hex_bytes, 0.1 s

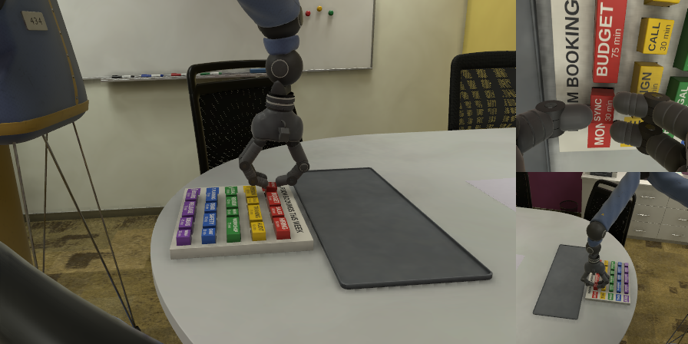R 21 315 927, -12 99 8, -99 -11 -8, 17, tips 0 -20 158, 15 19 159, -15 19 160. Base. Camera 359, -1 29 96, 100 3 0

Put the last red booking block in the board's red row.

7FE80481584383A7F3FCC800800800800800800800800800800800800
